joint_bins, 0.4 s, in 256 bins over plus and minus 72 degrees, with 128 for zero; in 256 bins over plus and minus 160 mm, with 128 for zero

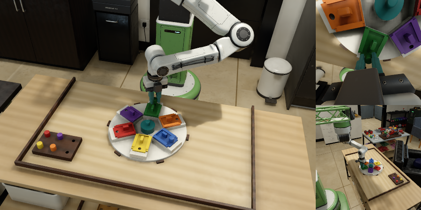R joints -83 65 129 134 -45 -83 -92, 514 17 79, 0 0 -100, 50 -87 0, 20. Torso joints 505. Base. Camera 1524 223 986, -73 -14 -67, -21 98 3

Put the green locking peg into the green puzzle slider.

128 127 130 126 130 129 129 1 128 128 128 128
